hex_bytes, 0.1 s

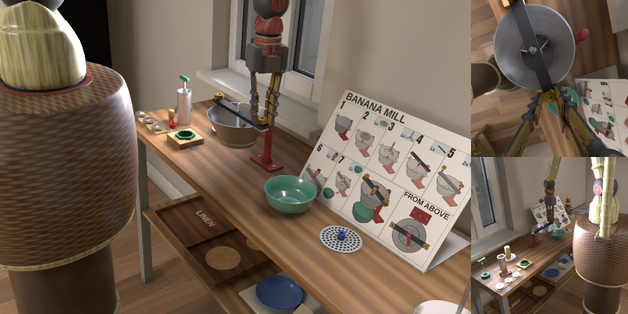R 89 439 1040, 1 100 -1, 95 0 32, 26. Base. Camera 665, 2 48 88, 100 -5 0

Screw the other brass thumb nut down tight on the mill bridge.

8008008008047FEAB4B84800800800
